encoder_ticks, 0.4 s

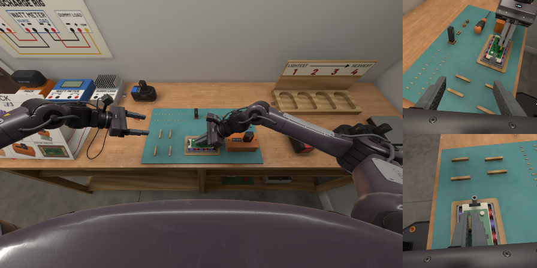R joints 51 42 -73 100 -49 3 -137, 442 14 955, 0 72 -69, 100 0 0, 5. L joints 74 83 -94 109 -33 28 -128, 472 233 1041, 27 -74 -61, -94 -34 0, 73. Torso joints 833. Base. Head 0 58. Camera 124 1 1529, 53 0 -85, 0 -100 0
2633,2523,1218,3180,1485,2082,493,5,2896,2996,980,3293,1672,2364,594,73,833,0,0,2048,2046,2708

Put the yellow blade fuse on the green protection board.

2628,2515,1209,3160,1492,2081,477,0,2896,2993,980,3289,1671,2365,595,73,832,0,0,2048,2044,2707
